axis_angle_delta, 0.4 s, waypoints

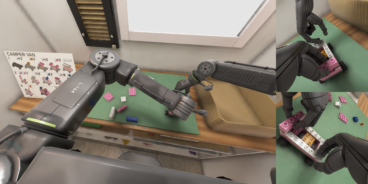R 492 -198 93, 0 -26 -96, 3 96 -26, 20, tips 13 23 104, 20 55 105, 6 56 105, -8 34 56, -18 33 50. L 392 -163 93, -4 -21 -98, -100 2 3, 11, tips 13 -27 104, 21 -50 106, 4 -50 106, -9 -35 47, -18 -35 43. Base. Head 8 51. Camera 129 9 537, 62 9 -78, 15 -99 0

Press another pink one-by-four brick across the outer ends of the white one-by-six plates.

right position: 0.0 0.0 0.0; gripper: 2.0; thumb: 0.0 0.0 0.0; index: 0.0 0.0 0.0; middle: 0.0 0.0 0.0; ring: 0.0 0.1 0.0; little: 0.1 0.0 0.0
left position: 0.1 0.0 -0.7; rotation: -0.30 0.88 0.36 0.2; gripper: 0.0; thumb: 0.2 -1.7 -0.6; index: -0.3 1.0 -0.3; middle: 0.0 0.9 -0.4; ring: 0.0 0.0 0.0; little: 0.0 0.0 0.0
head: -0.1 0.0
